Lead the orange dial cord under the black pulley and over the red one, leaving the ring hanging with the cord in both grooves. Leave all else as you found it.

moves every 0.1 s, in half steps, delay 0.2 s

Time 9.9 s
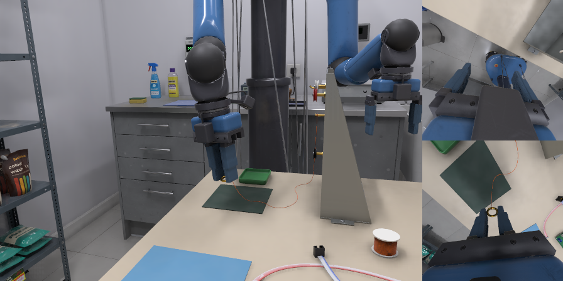C514 R509565411517598496569485429024e502503493 L613556455500600500400500506094e610521531

R542434514496536460500
R542432514496536460500
R542432514496536458500
R542432514496534458500
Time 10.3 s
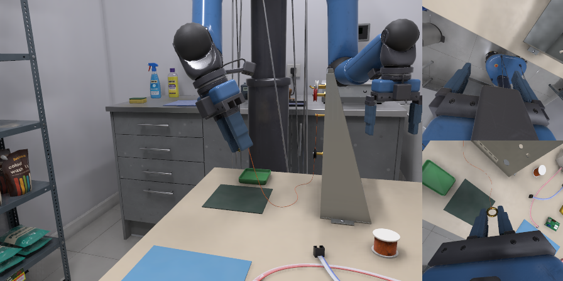C514 R519550415542589484539466414024e499509502 L613556455500600500400500506094e610521531

R539432512496534460500
R537432510496536460500
R535434511496534460500
R533438511496532464500
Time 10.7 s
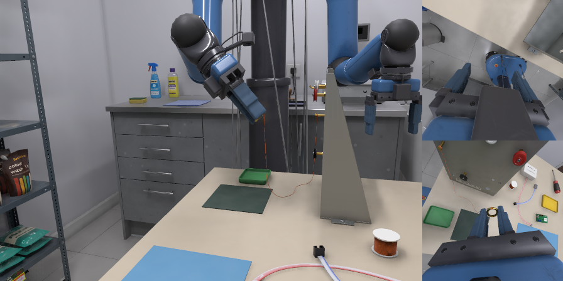C514 R527535417560573467503457410024e499514511 L613556455500600500400500506094e610521531

R525452508497526472500
R517468506498516480500
R508482503499508490500
hold
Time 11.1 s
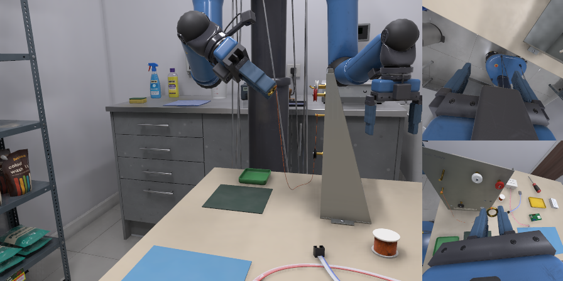C514 R533523419567556452474457413024e500518521 L613556455500600500400500506094e610521531

hold
hold
hold
hold
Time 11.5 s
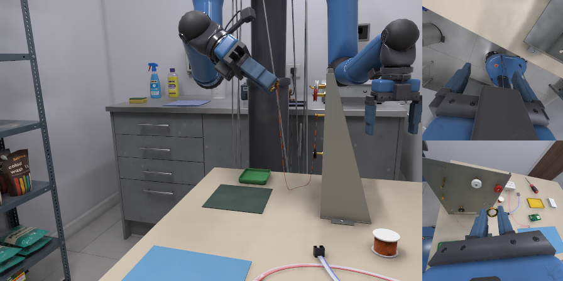C514 R534521419567555450471458414024e500518523 L613556455500600500400500506094e610521531

hold
hold
hold
hold
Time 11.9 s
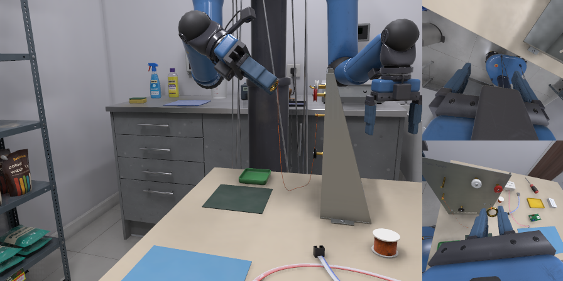C514 R534521420567555450471458414024e500518523 L613556455500600500400500506094e610521531

hold
R506492497
R514484495
R521476492
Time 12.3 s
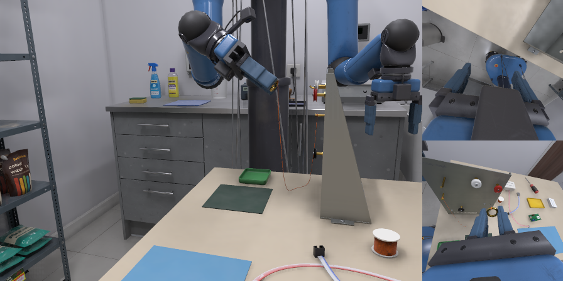C514 R534521419567555450471458414024e500518523 L613556455500600500400500506094e610521531

R529468487
R533464485
R535464484
R533470487
